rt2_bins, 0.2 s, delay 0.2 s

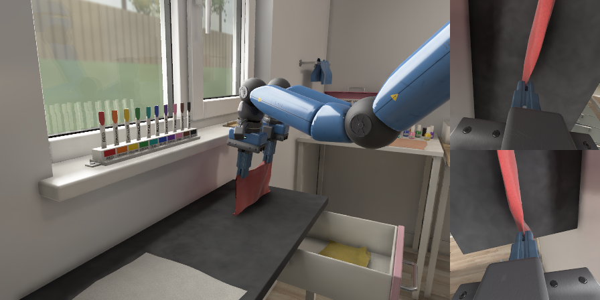R 635 -166 902, 12 0 -99, 99 0 12, 2. L 636 16 902, 13 0 -99, -99 1 -13, 2. Base. Camera 260 771 1163, 48 -84 -23, -87 -50 0

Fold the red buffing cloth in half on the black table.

0 117 128 122 127 126 126 255 117 129 123 129 127 128 255 128 128 128
